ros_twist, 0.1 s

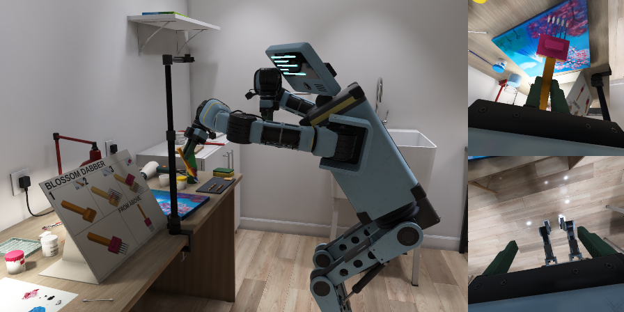R 363 43 298, 0 0 -100, 0 -100 0, 110. L 680 155 192, 36 40 -84, -73 68 0, 17. Base. Camera 87 1584 556, 25 -94 -23, -97 -26 -1

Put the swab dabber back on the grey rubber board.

right_twist: {linear: {x: 0.000, y: 0.000, z: 0.000}, angular: {x: 0.00, y: 0.00, z: 0.00}}
right_gripper: {position: 0.110}
left_twist: {linear: {x: -0.024, y: -0.163, z: -0.019}, angular: {x: -0.29, y: 0.22, z: 0.18}}
left_gripper: {position: 0.000}
cmd_vel: {linear: {x: 0.000, y: 0.000}, angular: {z: 0.00}}
